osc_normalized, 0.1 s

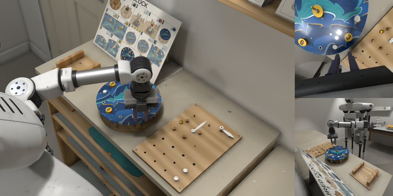R 692 50 85, 0 0 -100, 64 -77 0, 25. Base. Camera 23 -420 1020, 58 39 -72, 57 -82 2

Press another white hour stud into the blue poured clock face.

[-0.040, -0.159, -0.033, 0.000, 0.000, 0.000, 0.53, 0.000, 0.000, 0.000]
